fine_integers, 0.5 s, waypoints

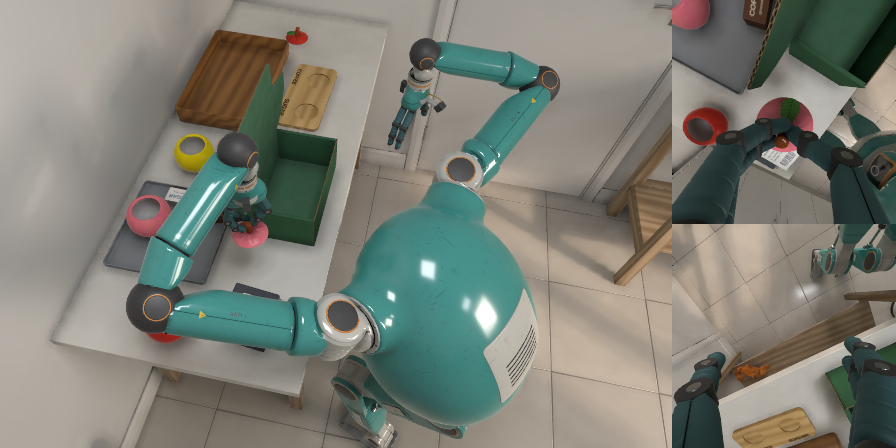R 309 -378 957, 1 0 -100, 0 100 0, 126, tips 0 -75 146, 12 74 147, -12 74 147. L 396 150 1023, 5 -2 -100, -60 -80 -2, 1, tips 0 11 145, 12 -1 143, -12 -14 147. Base. Camera -128 566 1968, 32 -46 -82, -79 -61 3
30928,-37841,95707,-9,31364,-54,12610,0,-7490,14558,1151,7365,14673,-1152,7364,14673,39611,15014,102334,29772,-9986,848,139,0,1100,14461,1151,-122,14312,-1152,-1377,14701,0,0,0

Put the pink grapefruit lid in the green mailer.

30934,-37869,95691,-10,31360,-41,12610,0,-7487,14559,1152,7360,14675,-1151,7360,14675,42204,-3538,97760,31056,-3660,2022,0,0,337,14152,1151,-6,14235,-1152,-78,14201,8,1,0
